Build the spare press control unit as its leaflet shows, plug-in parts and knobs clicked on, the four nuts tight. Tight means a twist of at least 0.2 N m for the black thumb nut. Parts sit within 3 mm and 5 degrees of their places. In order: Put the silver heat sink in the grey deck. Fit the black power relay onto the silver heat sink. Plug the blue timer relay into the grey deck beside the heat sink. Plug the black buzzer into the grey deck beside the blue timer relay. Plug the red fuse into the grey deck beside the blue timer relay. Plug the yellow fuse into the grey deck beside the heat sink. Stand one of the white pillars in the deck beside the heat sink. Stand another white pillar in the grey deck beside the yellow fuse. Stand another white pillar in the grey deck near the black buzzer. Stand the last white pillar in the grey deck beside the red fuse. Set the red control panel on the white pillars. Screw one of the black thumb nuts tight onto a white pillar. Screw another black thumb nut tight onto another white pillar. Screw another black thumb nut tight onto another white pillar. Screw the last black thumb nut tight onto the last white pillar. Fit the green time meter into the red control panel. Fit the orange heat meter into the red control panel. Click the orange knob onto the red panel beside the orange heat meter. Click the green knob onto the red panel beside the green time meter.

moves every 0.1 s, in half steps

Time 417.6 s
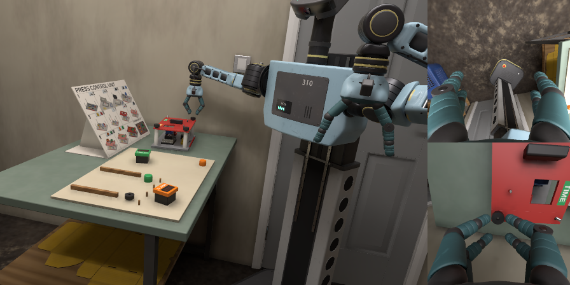C516 R482571637500600501400500495022t519480630i519518629m481518629r481482629e553530611 L580534403500600500409500541112t519566631i519434631m481434631r481566631e649509390

R471480377500416500500r500495502e504460506
R471486372498414499500t500496501e498462506
R471490370496412499500
R471492370496412499500i500501500
R473494371498412499500
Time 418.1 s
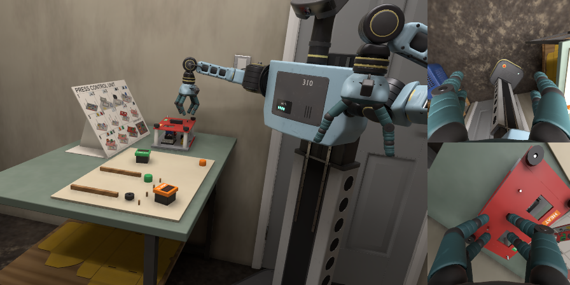C516 R476568611500600501422500438030t519477631i519523631m481522631r481478631e551524612 L580534403500600500409500541112t519566631i519434631m481434631r481566631e649509390

R473494371498412499500e457500503
R475494372498412499500e445500501
R475496372498412499500e437502498
R474496374498412499500e430498496
R475496372497412501500
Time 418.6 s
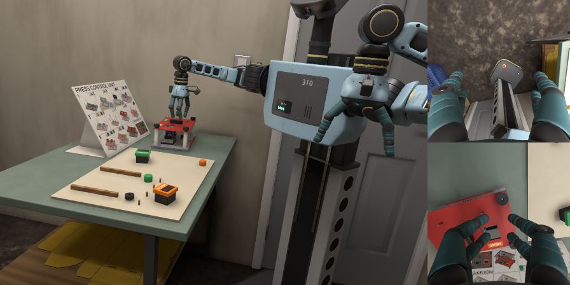C516 R470567584500600501474501403030t519477631i519523631m481523631r481477631e540523613 L580534403500600500409500541112t519566631i519434631m481434631r481566631e649509390

R477498372498412499500
R479498373498412499500
R479498373498412499500
R481498374497412501500e404492466
R481498372497414501500
